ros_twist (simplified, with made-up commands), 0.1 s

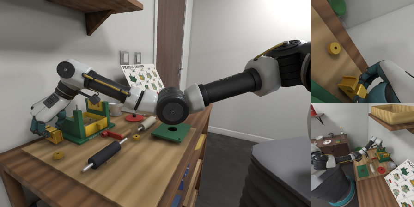R 725 -393 59, 25 -42 -87, 69 71 -14, 18, tips 16 31 124, 24 64 125, 6 64 125, -9 40 60, -21 40 55. Base. Camera 488 129 303, -23 -93 -29, -97 23 2

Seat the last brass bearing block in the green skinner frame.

twist: {linear: {x: -0.007, y: -0.001, z: 0.143}, angular: {x: 0.03, y: -0.04, z: 0.00}}
gripper: {position: 0.003}
thumb: {thumb_x: -0.012, thumb_y: 0.000, thumb_z: 0.010}
index: {index_x: 0.000, index_y: 0.000, index_z: 0.000}
middle: {middle_x: 0.000, middle_y: 0.000, middle_z: 0.000}
ring: {ring_x: 0.000, ring_y: 0.000, ring_z: 0.000}
little: {little_x: 0.000, little_y: 0.000, little_z: 0.000}
cmd_vel: {linear: {x: 0.000, y: 0.000}, angular: {z: 0.00}}
